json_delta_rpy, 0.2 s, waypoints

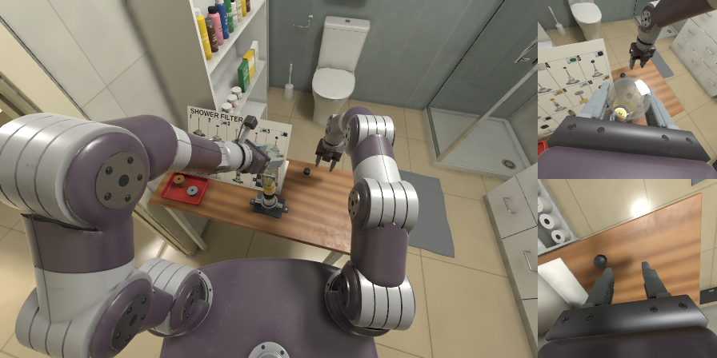R 570 -235 90, 0 0 -100, -41 -91 1, 50. L 431 -7 320, 54 -58 -61, -73 -68 0, 61. Base. Head 0 56. Camera 14 -1 816, 56 0 -83, 0 -100 0

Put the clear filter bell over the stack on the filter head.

{"left": {"position": {"x": -0.9, "y": 0.6, "z": -30.8}, "rotation": {"roll": 0.0, "pitch": 0.1, "yaw": 0.1}, "grip": 0.54}, "head": {"pan": 0.1, "tilt": -0.1}}
